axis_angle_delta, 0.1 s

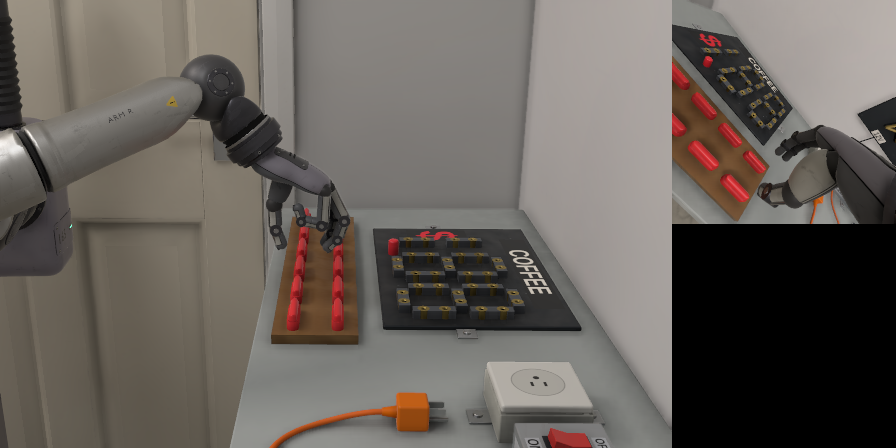R 487 -293 102, 0 0 -100, 100 -4 0, 39, tips 13 13 105, 20 62 105, 5 66 105, -9 34 55. Base. Camera 490 -1173 426, 3 94 -33, 100 -4 0

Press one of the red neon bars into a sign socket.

position: -0.7 0.0 -2.3; rotation: -0.19 0.94 0.29 0.1; gripper: 2.7; thumb: 0.0 0.7 0.0; index: 0.0 -0.4 0.0; middle: 0.0 -0.4 0.0; ring: 0.0 0.0 0.0
